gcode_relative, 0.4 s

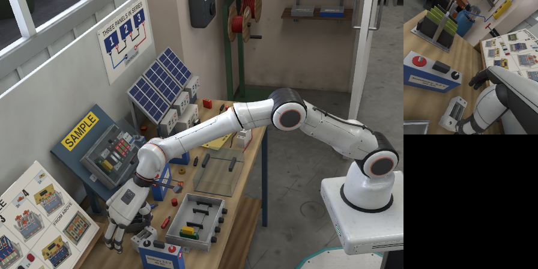R 858 85 78, 12 -14 -98, 71 70 -1, 109, tips 21 1 177, 33 132 178, 9 131 178, -14 57 94, -31 55 84. Base. Camera 589 1007 1102, 1 -81 -58, -99 5 -9

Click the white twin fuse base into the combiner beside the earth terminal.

G91 G1 X-27.1 Y-20.6 Z7.5 A0.4 B0.0 C-0.5 S109.1
